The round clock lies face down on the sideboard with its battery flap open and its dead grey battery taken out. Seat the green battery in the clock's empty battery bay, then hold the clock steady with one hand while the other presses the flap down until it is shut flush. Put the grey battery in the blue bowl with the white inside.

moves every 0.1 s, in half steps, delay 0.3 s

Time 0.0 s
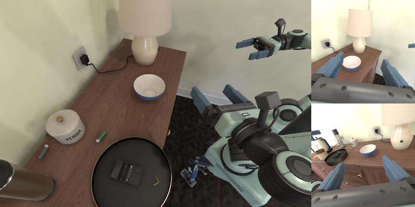C553 R606592400404520482484512598094e709566354 L543572321473518595596512525094e631564287

hold
L491504501502498499500
L480510502504494495497
L455524506507486490500
L427538508511476482500
L407550511515468477497
L394556510517464475495
L390558508514462475500
L387562508507460475497
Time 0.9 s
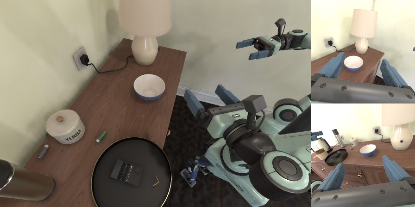C553 R606592400404520482484512598094e709566354 L535576322466516593594504534088e626562288

L388562509502458476500
L390562508500456476497
L393562506496454478500e448486530
L398560505493454480497e449488532
L401558503489456481500
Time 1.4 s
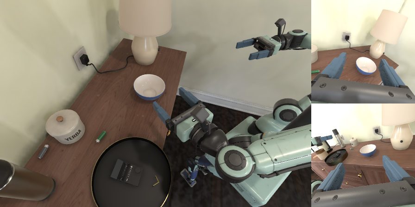C553 R606592400404520482484512598094e709566354 L512589324444517581580485558080e614558292

L404556503487456482497
L410552501485456483500
L415550502484456485500
L421548500484456485500
L426544500482456486494
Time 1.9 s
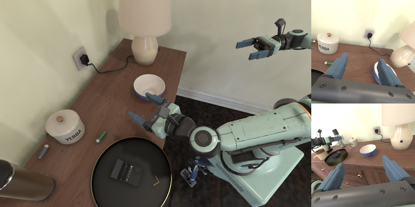C553 R606592400404520482484512598094e709566354 L490601325425531559555479581074e603556297

L437538499483460487500
L450530499487466489500e456502515
L459522498493472490500e463504524
L464518499494474492500e469504552
L467514499494476492500e476506582
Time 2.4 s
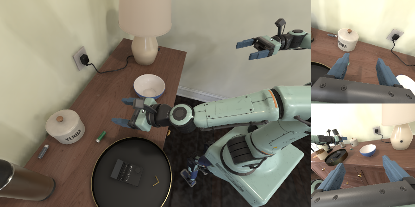C553 R606592400404520482484512598094e709566354 L475611325416545530526485596068e592556300

L470514500495478494497e479512604
L473516500497478492500e481518613
L474522499499478491500e478526612
L470520497497472490500e474542630
L466524495496466488500
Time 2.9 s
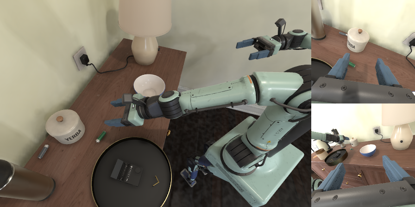C553 R606592400404520482484512598094e709566354 L467614325415551512507489599065e587557316

L466528495494462485495e457578648
L474528494495466486500e461560600
Le476532545
hold
L499500496500496500500
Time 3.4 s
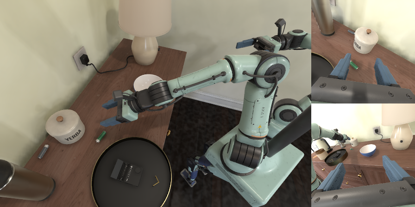C553 R606592400404520482484512598094e709566354 L461619324419558493485492599060e580569344

hold
hold
L498500501
hold
L498496504501502502500
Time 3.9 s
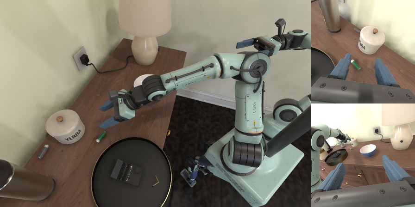C553 R606592400404520482484512598094e709566354 L460621324421560486478493597060e578571346

L493486510502504506500
L484472519504508512500
L475454530507512520500
L466434542510514525500
L459414549514516532500
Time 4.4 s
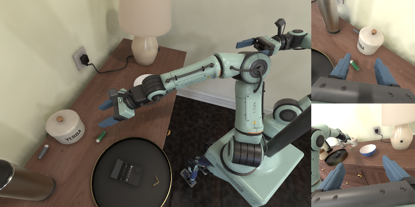C553 R606592400404520482484512598094e709566354 L459619325419558488480492598060e578570344

L456396552517516537500
L455382547522514544500
L458374538524508547500
L459372522527502547500e475474394
L462378505529494543500e464484390
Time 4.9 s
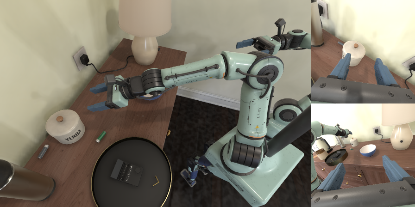C553 R606592400404520482484512598094e709566354 L450601335408538503494479598060e578564332

L462396485531484536500e451494385
L464424467533476525500e438506387
L463456453533470515500e426520395
L464496447531466502500e416534405
L467538447528462487500e408546421
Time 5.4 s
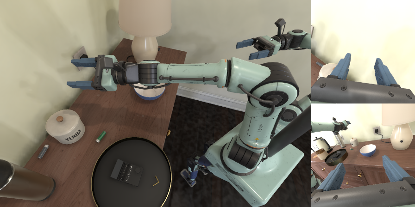C553 R606592400404520482484512598094e709566354 L442577335400509502498458591060e571561310

L473578453524462472500e405558438
L484614467519464459500e404566456
L494646475511466447500e404574471
L510666470503466439500e411574483
L526674464493468433500e420574492
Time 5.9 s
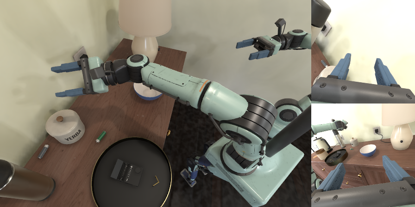C553 R606592400404520482484512598094e709566354 L436585325405521479470443577060e552570293

L540670466489474431500e432570498
L550654476486480433500e441568503
L557636486487484438500e450562509
L556614496487488445500e458554513
L552592500489492454500e467544512
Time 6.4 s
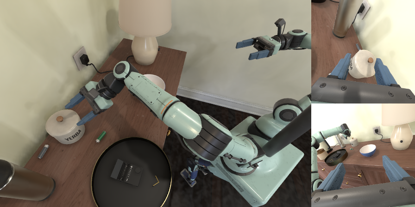C553 R606592400404520482484512598094e709566354 L441619319430559459433468567060e536585291

L543568501492496461500e475536510
L531546502493498473500e483526507
L518526501
L508510501498500494500
hold
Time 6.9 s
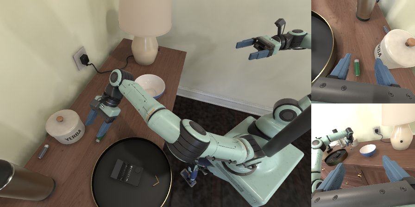C553 R606592400404520482484512598094e709567354 L451639319455575451424497565060e529594293

hold
hold
L499506496502496499485
L497514492505492496476
L493528487508484494500
L491538484511478492494
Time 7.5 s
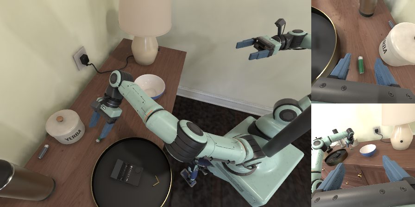C553 R606592400404520482484512598094e709566354 L452640319458575450424500565052e528595293

L493542483513478491500
L494540485511480492500
L495536486
L495532489
L494530492
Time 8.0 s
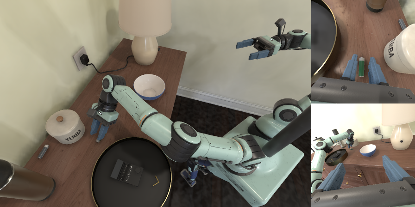C553 R606592400404520482484512598094e709566354 L451647316469581451416500554030e525601295

L494524492
L495516494
L498508497
hold
hold
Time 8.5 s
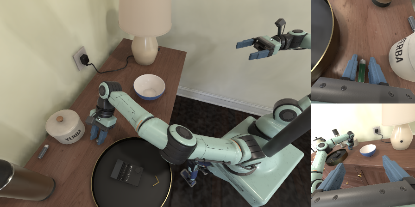C553 R606592400404520482484512598094e709566354 L450653314471582451414500552030e524603294

L500500500500500500478
hold
hold
hold
hold
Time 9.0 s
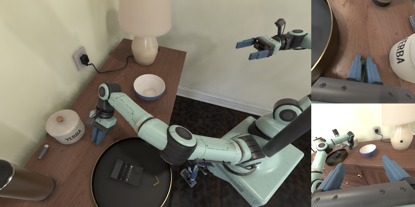C553 R606592400404520482484512598094e709566354 L450653314470582451414500552014e524604294

hold
L502484503
L504464505
L512430506
L518408501500502500500
L519418499500514497500
L516448495503530493500e525464467
L513478493503542490500
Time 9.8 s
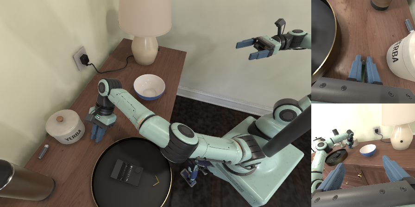C553 R606592400404520482484512598094e709566354 L451644314470582451414500552014e526599295

L511490492505546489500
L511492492505548489500
L513492491505548489500
L515494489503548490500
L515496487503546490500
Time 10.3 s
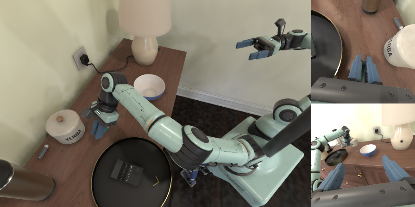C553 R606592400404520482484512598094e709567354 L454637313464585462431503573014e532592286

L517498485503546490500
L518498487505546489500
L519500486505548489500e522504445
L518500484505548489500e519512444
L518500484503548490500e516516447
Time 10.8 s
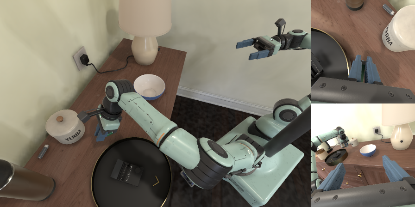C553 R606592400404520482484512598094e709567354 L457636311459588477461505592014e538588275

R499500498 L518498484503546490500
R487504492502498499500 L519498486503546490500
R469510481504494495495 L521498488505546489500
R440518462507486490500 L521500485503548488500
R414526446511480485493 L521498485503548488500
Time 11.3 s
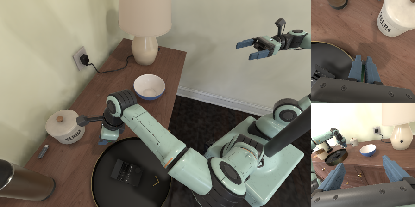C553 R605592400404520482484512598094e709566354 L461636307461592494494504600014e542591264

R396530435514476482500 L520500483503548490500
R387534429514474482496 L522498486504546492500
R385534427514474482500 L519498486508546497500
R385534427514474482496 L519496486511544502500
R387534426516474481500 L518498487513544508500
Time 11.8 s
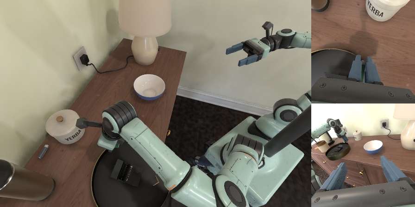C553 R588597389410532471471507596082e700563363 L466636304468594509529501596014e544596257

R386534425516474481496 L516496488515544511500
R388534423516474481500 L517496490517544513500
R389534422514474482496 L517496490519542513500
R391534421514476482500 L518496487519542513500
R391534421513480483495 L518496487519542513500
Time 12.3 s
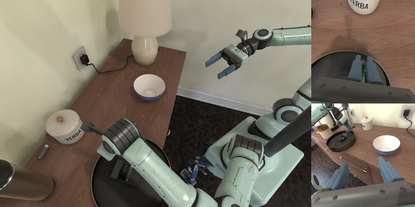C553 R564604374422548459454502589074e680561377 L470635302470591527558495581014e547605247

R390532420509492489500 L519494489518544511500
R390530420505506494495 L519494489517544513500
R390528420503516498500 L521494488518544511500
R392528420502520499495 L521494488519542513500
R393528417502520499500 L522496486519542513500
